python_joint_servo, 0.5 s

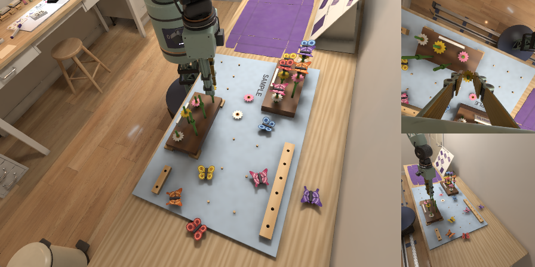R joints -21 33 123 1 24 115, 612 223 957, 0 0 -100, -100 8 0, 35. Torso joints 158. Base. Camera 1179 317 1531, -53 -17 -83, -7 99 -15
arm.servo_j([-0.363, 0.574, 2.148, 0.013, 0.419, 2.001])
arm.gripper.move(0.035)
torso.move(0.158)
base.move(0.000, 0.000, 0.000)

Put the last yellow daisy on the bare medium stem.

arm.servo_j([-0.364, 0.594, 2.153, 0.014, 0.395, 2.001])
arm.gripper.move(0.032)
